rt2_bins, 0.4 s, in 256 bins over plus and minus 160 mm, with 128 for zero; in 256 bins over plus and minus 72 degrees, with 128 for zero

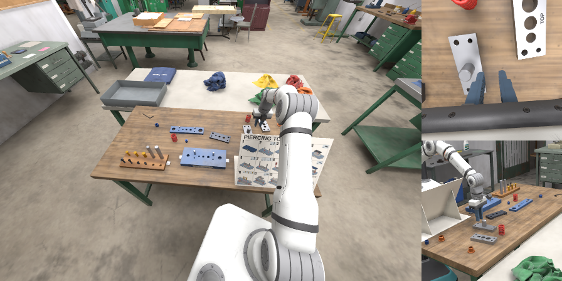R 735 178 90, 1 2 -100, 41 -91 -1, 21. Base. Camera -7 182 766, 56 26 -79, 42 -91 0

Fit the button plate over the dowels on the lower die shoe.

0 160 69 124 127 130 130 205 128 128 128
